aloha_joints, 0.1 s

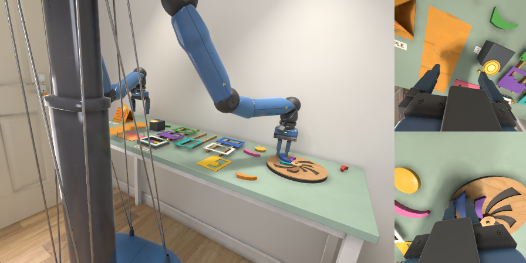R joints 46 27 66 0 -93 -43, 434 -589 34, 0 0 -100, -7 -100 0, 25. L joints 5 13 101 0 -114 -5, 504 251 113, 0 0 -100, 0 -100 0, 94. Torso joints 721. Base. Camera -563 -552 379, 89 35 -28, 38 -92 6
[0.084, 0.234, 1.757, 0.000, -1.991, -0.084, 1.00, 0.811, 0.465, 1.158, -0.003, -1.622, -0.746, 0.27, 0.721, 0.000, 0.000, 0.000]

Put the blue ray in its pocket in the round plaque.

[0.084, 0.234, 1.757, 0.000, -1.991, -0.084, 1.00, 0.809, 0.463, 1.153, -0.003, -1.615, -0.744, 0.23, 0.721, 0.000, 0.000, 0.000]
